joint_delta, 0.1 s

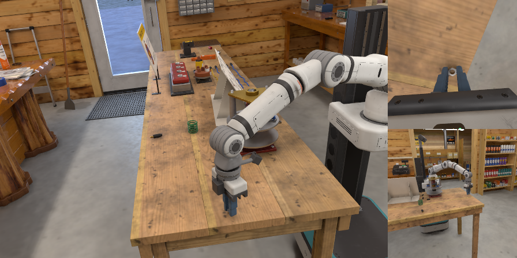R joints 61 68 45 0 67 5, 416 -649 25, 0 0 -100, 91 40 0, 16. Torso joints 473. Base. Camera 1104 -730 638, -89 0 -45, 5 99 -9

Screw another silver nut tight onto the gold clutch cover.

R504465529500506486484 B500500500
